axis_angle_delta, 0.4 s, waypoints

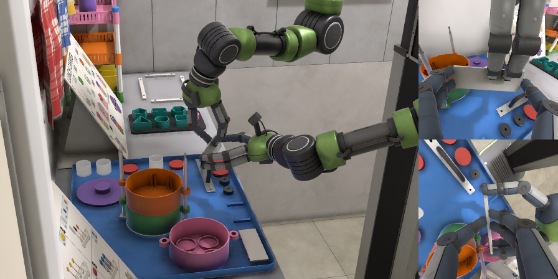R 418 -39 175, -23 11 -97, -84 49 26, 0, tips 0 -9 144, 12 7 146, -12 7 146. L 414 -18 156, 84 -48 -26, -50 -87 0, 106, tips 0 62 146, 12 -61 147, -12 -60 147. Base. Camera 660 1103 761, -18 -87 -45, -98 19 2

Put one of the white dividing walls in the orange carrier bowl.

right position: 0.0 0.0 0.4; thumb: 0.0 1.1 -0.5; index: 0.0 -0.9 -0.4; middle: 0.0 -0.9 -0.4
left position: -0.1 0.1 -0.1; rotation: 0.81 -0.10 -0.58 0.8; gripper: 11.3; thumb: 0.0 0.4 0.0; index: 0.0 -0.5 0.0; middle: 0.0 -0.4 0.0
